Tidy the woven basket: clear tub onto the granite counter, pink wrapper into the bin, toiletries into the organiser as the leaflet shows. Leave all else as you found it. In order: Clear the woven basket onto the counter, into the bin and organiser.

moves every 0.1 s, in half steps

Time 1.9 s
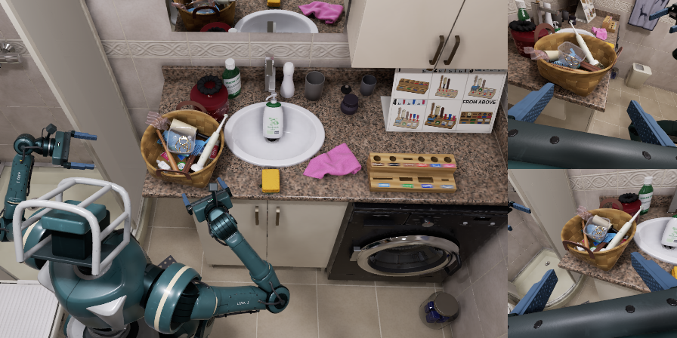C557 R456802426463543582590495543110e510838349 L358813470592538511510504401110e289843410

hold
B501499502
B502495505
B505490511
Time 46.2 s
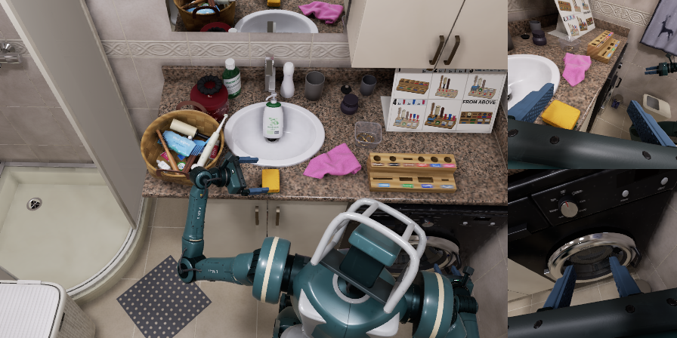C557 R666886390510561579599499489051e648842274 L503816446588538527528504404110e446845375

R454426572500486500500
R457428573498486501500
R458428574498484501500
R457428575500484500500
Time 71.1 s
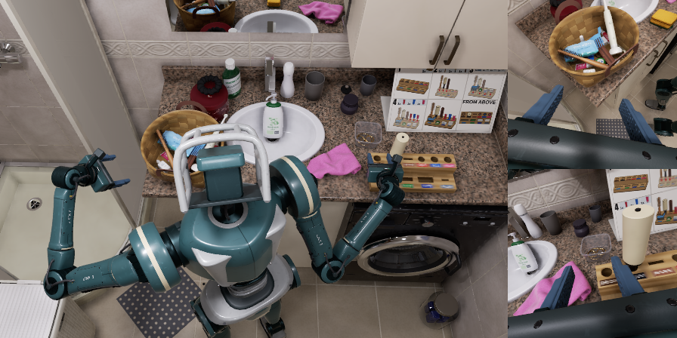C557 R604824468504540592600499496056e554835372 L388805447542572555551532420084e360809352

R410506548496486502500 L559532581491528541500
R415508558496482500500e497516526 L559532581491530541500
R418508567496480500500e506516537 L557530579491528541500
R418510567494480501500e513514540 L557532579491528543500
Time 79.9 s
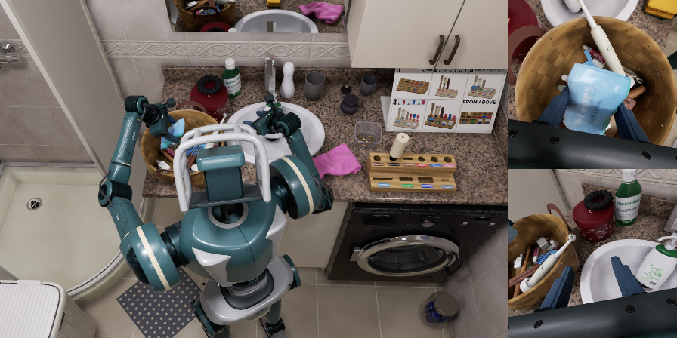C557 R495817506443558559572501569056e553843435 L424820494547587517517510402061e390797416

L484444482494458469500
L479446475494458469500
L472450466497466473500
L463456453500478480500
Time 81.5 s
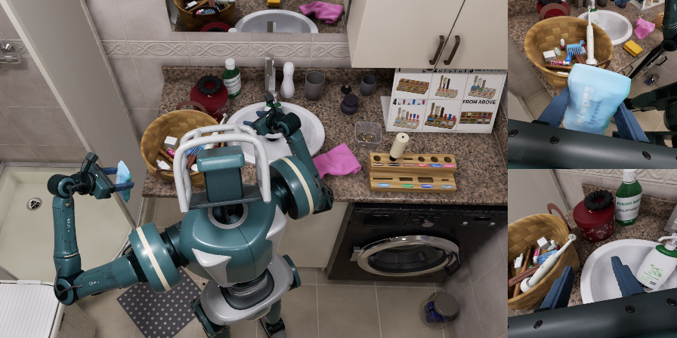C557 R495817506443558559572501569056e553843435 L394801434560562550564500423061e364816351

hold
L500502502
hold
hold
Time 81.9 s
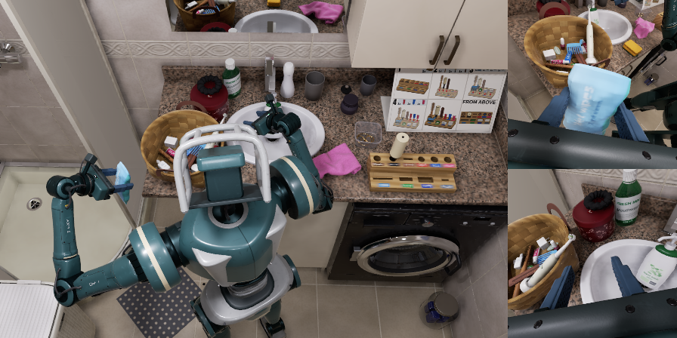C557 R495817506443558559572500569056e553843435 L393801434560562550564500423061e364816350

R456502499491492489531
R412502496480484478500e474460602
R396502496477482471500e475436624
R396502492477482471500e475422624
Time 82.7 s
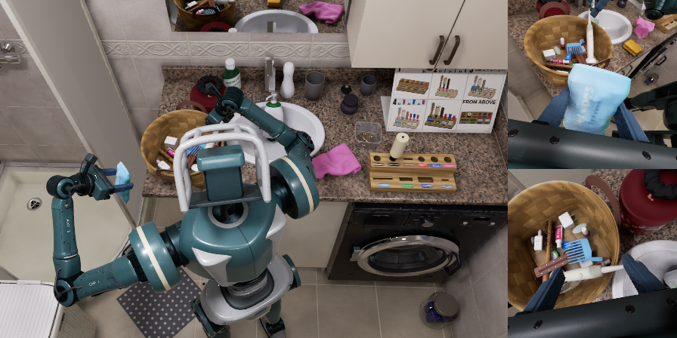C557 R455818504461589525554500584087e536817474 L393802434560562550564500423061e364816350

R404506491479482473500e417416553
R416516492480484478500e427422538
R446548496487492486500e466462516
R476574499
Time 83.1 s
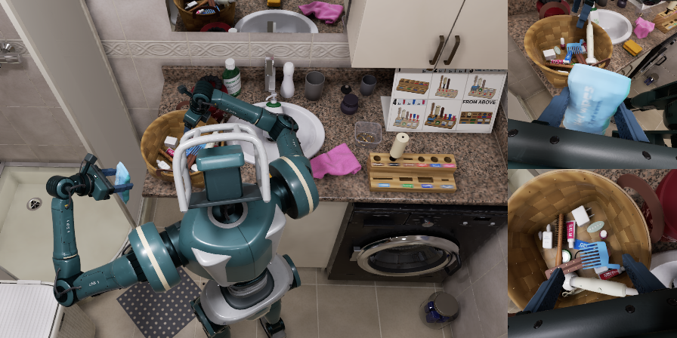C557 R441825503474596512547502588087e522802482 L393802434560562550564500423061e365816350

R494558499498498502500
hold
hold
hold
hold
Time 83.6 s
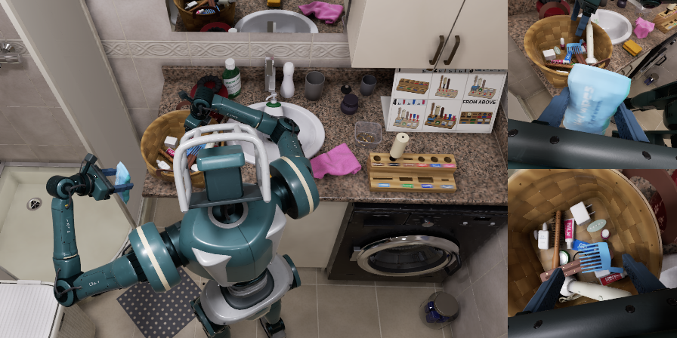C557 R440830503472595511547503588087e523805481 L393802434560562550564500423061e365816350

R498520502486502484500
R495542505473502471500
R493550505468502466500
R496548504470502466500
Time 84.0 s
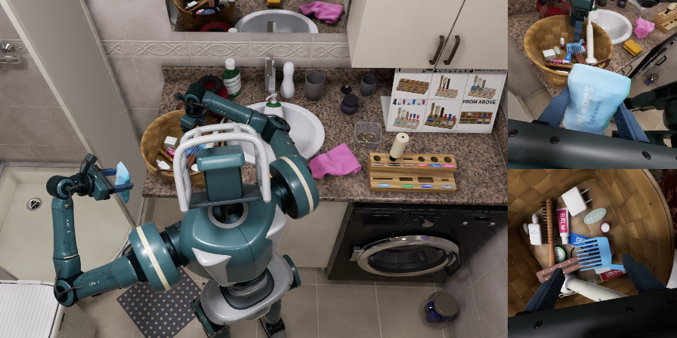C557 R440837504490599496549509587087e513802480 L393802434560562550564500423061e365816350

R498548498480502478500
R498556496491500489500
R499562494496500498500
R499558494
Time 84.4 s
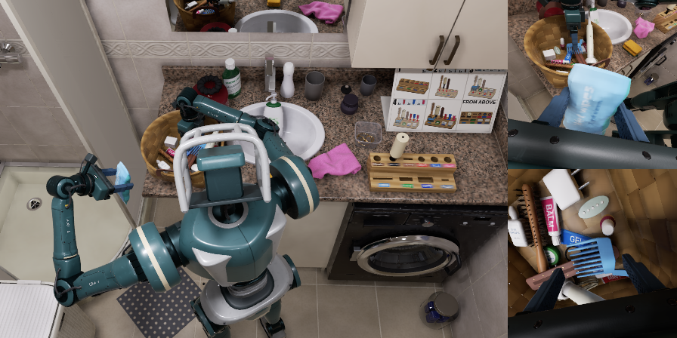C557 R439849503501599486550512586087e506803478 L393802434560562550564500423061e365816350

R500536496
hold
hold
hold
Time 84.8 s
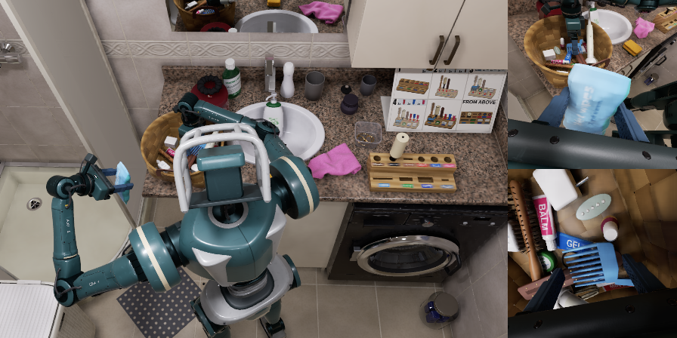C557 R439854502501599486550512586087e507805477 L393802434560562550564500423061e365816350

R500504500
R500508498
R500510498
R502508500
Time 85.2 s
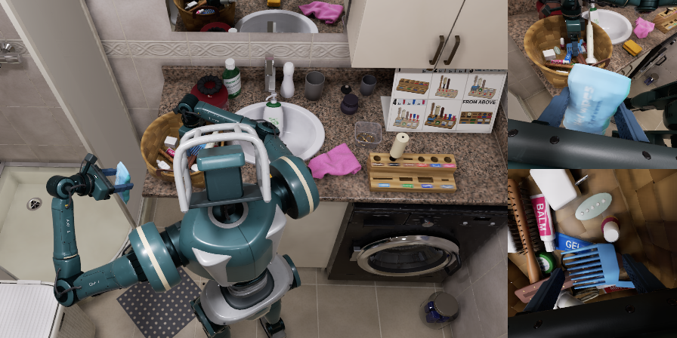C557 R439855502501599486550512586087e507805477 L393802434560562550564500423061e365816350

R502508500502502500500
R500500500500500500500
hold
hold
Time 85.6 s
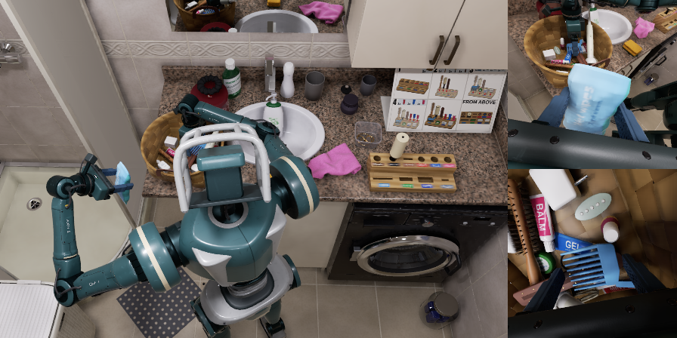C557 R440855502501599486550512586087e507805477 L393802434560562550564500423061e365816350

hold
hold
hold
R500500500500500500497
hold
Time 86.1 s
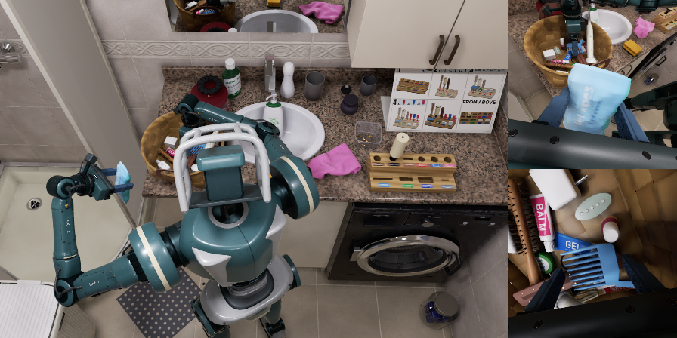C557 R440855502501599486550512586084e507805477 L393802434560562550564500423061e365816350

R500500500500502500497
hold
R500500500500500500497
hold
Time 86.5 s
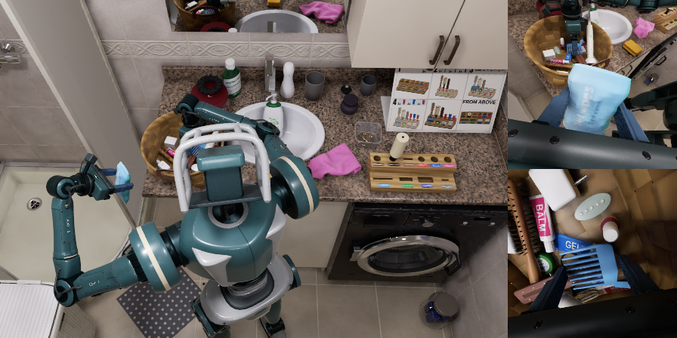C557 R439855502500599486551512585078e507805477 L393802434560562550564500423061e365816350

R500500500500500500497
hold
R500500500500500500497
hold
R500498500
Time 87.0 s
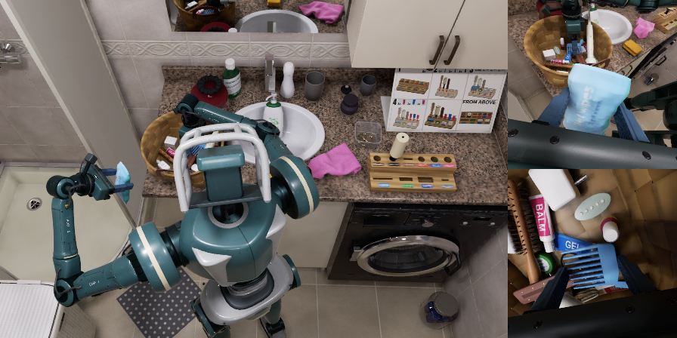C557 R440855502501599486551511585073e507805477 L393802434560562550564500423061e365816350

R502484504
R503464508
R503444512
R503428512
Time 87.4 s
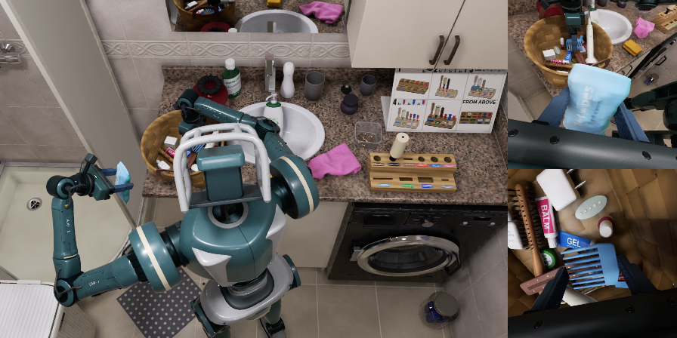C557 R440848504500599486551511585073e507802479 L393802434560562550564500423061e365816350

R503414512e500446520
R503406510e503428525
R510408503502500500500e515428524
R517418492504500502500e534436522
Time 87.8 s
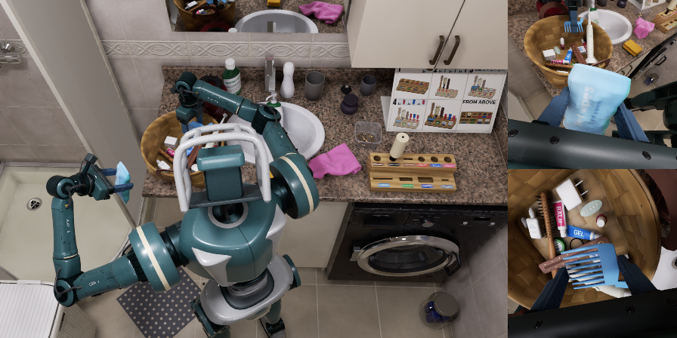C557 R441829506500599487551511585073e508789483 L393802434560562550564500423061e365816350

R532446471511504507500e568456522
R546474451517510512500e597480517
R560492435520512514500e608498509
R565496427522512517500
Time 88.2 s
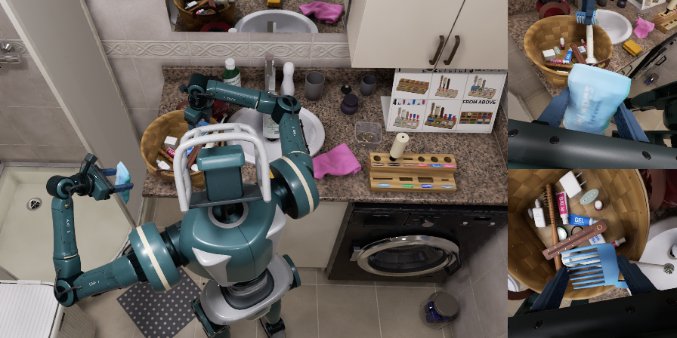C557 R450821497492600499555505583073e527783487 L393802434560562550564500423061e365816350

R565500429522512515500
R564502439518516514500
R562506449511528507500
R563512457500542498500
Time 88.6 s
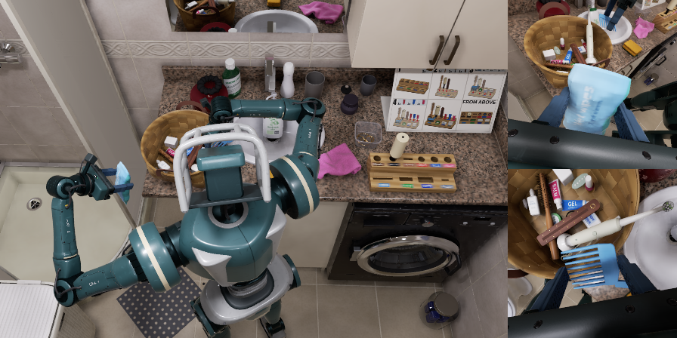C557 R464821483483597515566500575073e545785485 L393801434560562550564500423061e365816350

R562516465493550493500
R560520473491552493500
R553526476491548493500
R543534475491544493500
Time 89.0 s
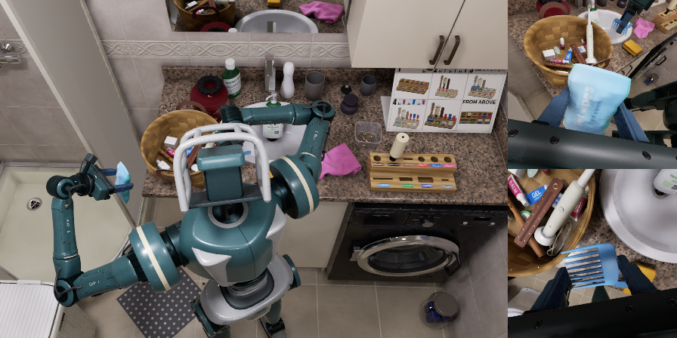C557 R476825477492599514589500546073e553787483 L393802434560562550564500423061e365816350

R531548477493530495500
R518560482493512495500
R508568483490502497500
R502572484490498497500
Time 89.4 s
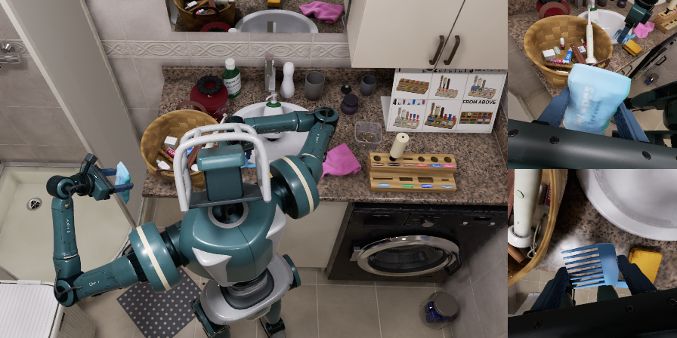C557 R481837473498600509594499534073e556792480 L393802434560562550564500423061e365816350

R500576484492498497500
R500576484492500497500
R500576484492500497500
R500574486492500497500
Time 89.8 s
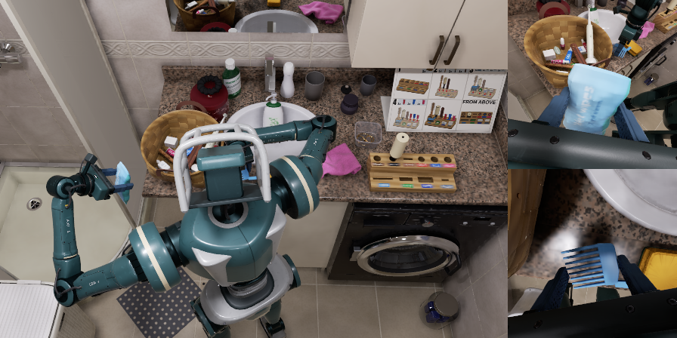C557 R481854469500600503594499534073e556799478 L393802434560562550564500423061e365816350

R499554490494500499500
hold
R500502498
hold
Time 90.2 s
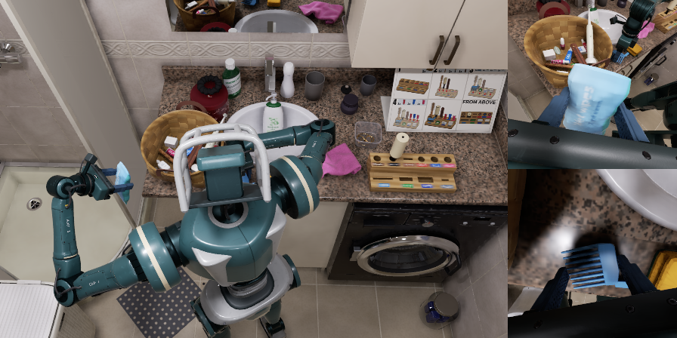C557 R481861468501600500594499535073e555802477 L393802434560562550564500423061e365816350

hold
R500504502
R500508502
R500510500
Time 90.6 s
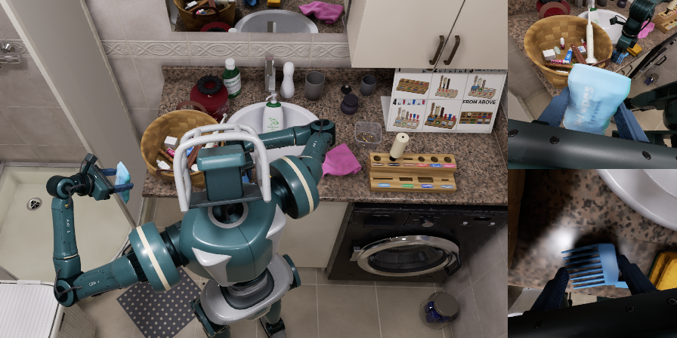C557 R481862468501600500594499534073e555802477 L393802434560562550564500423061e365816350

R500510500
R500512500
R500512500
R500498500
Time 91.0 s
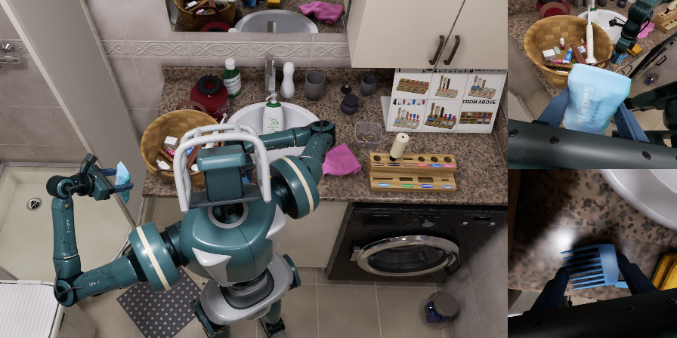C557 R481864468501600500594499535073e555803476 L393801434560562550564500423061e365816350

hold
hold
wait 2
R500500500
R500500500500500500511
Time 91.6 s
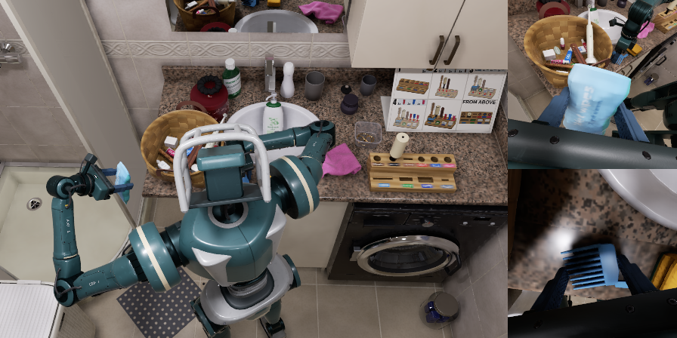C557 R481863468501600500594499535073e555803476 L393802434560562550564500423061e365816350

hold
hold
hold
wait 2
R502494500
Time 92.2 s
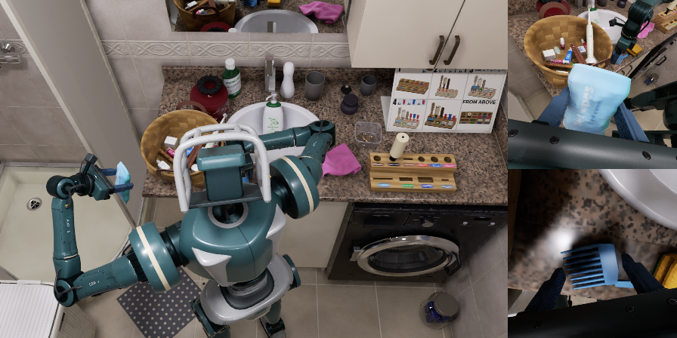C557 R481863468501600500594499535084e555803476 L393802434560562550564500423061e365816350

R506462499
R510426501500502500500
R509406507506508501500
R504404515516516502500
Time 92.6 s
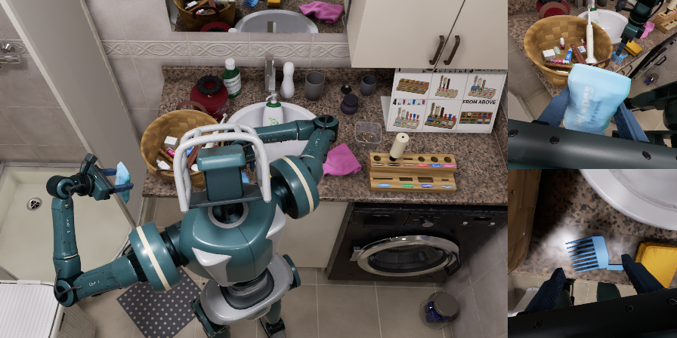C557 R483847469500600504595499530084e557798478 L393802434560562550564500423061e365816350

R499402522524526503500
R495402528530534503500e477460522
R488408533534536504500e466440528
R480418536532536506500e461426528
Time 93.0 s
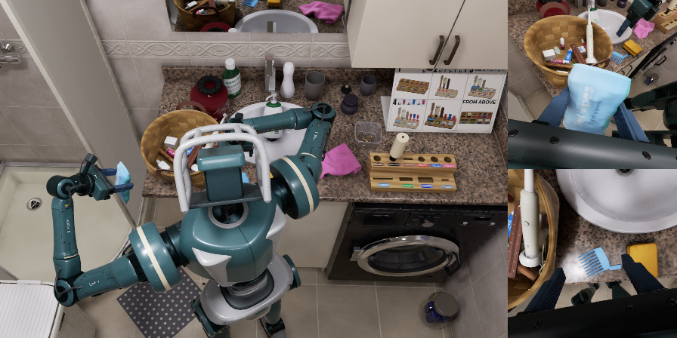C557 R481826475500597526600499506084e553788482 L393802434560562550564500423061e365816350

R464440536517530510500e461432520
R445464538501524512500e466458516
R427488542492518515500e460488513
R412502546488514519500
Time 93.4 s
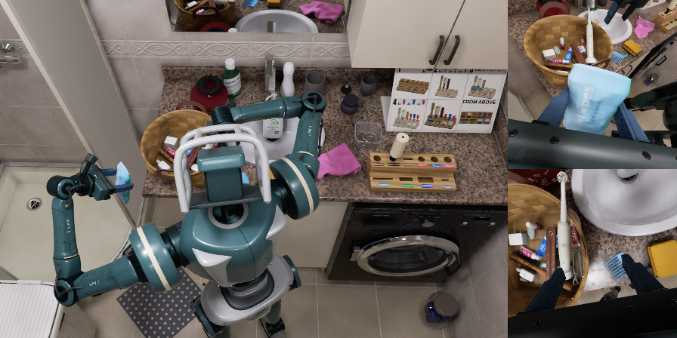C557 R468820484495596527599509488084e544778486 L393802434560562550564500423061e364817350

R406508549486514520500
R406510547486514520500
R406510547486514520500
R408516546488514521500
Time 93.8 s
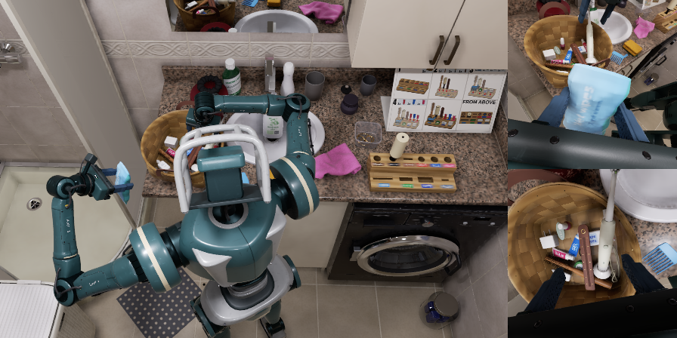C557 R447822494484597517595520476084e532782487 L393802434560562550564500423061e364817350

R429538536490510515500
R457556523495506509500
R481542510
hold
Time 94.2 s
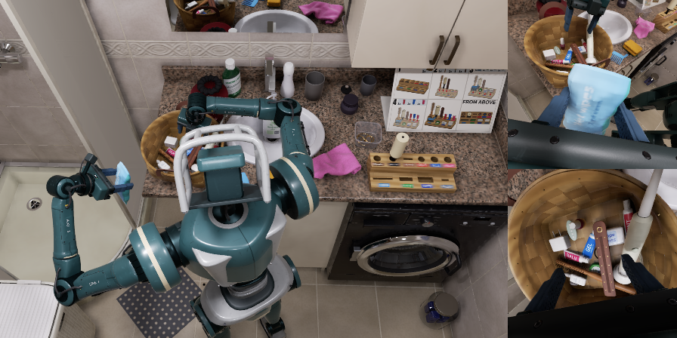C557 R439830498479597514593524471084e525787487 L393802434560562550564500423061e364817350

R500502500
hold
hold
hold
R500500500500500502497
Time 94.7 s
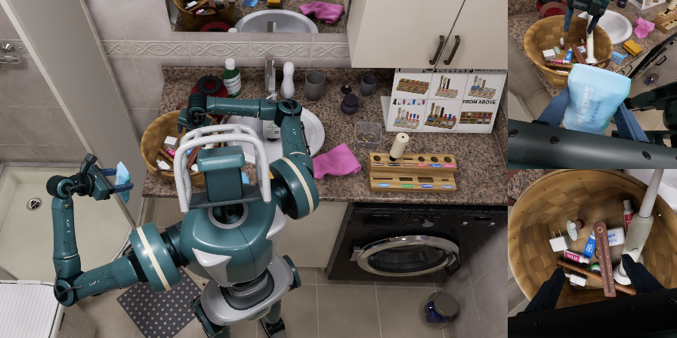C557 R439831498479597515593525471084e525787487 L393802434560562550564500423061e364817350

hold
hold
R500500500500500500497
hold
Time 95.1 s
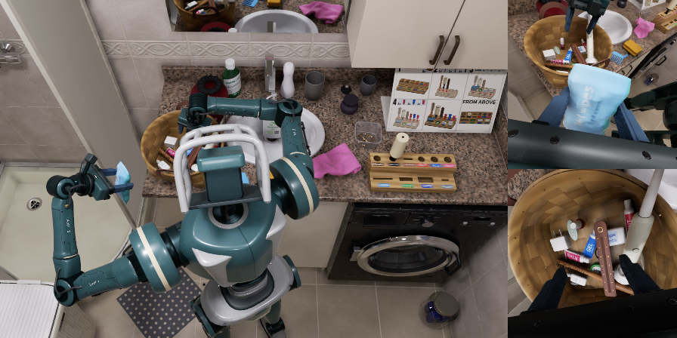C557 R439830498478596515592525471078e526787486 L393802434560562550564500423061e364817350

R500500500500500500497
hold
R500500500500500500497
hold
